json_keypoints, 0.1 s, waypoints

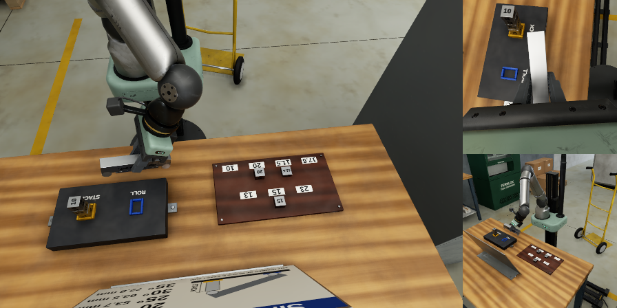R 512 56 923, 11 -56 -82, -98 -20 0, 25. Camera 855 223 1446, -54 7 -84, 12 99 1
{"arm": {"points": [499.1, 123.0, 1021.3, 534.4, 60.5, 922.5, 490.4, 51.5, 922.7]}}

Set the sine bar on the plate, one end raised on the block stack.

{"arm": {"points": [536.4, 109.6, 1020.6, 552.2, 26.6, 934.9, 532.3, 25.1, 934.9]}}
